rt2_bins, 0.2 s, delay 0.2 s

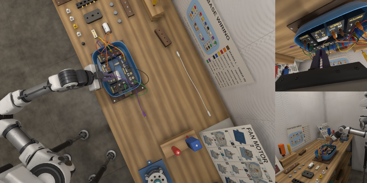R 672 90 995, 49 -42 -77, 65 76 -1, 8. Base. Camera 621 -109 1943, 8 5 -100, 58 -82 0

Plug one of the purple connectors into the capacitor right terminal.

0 128 128 125 127 128 128 255 128 128 128
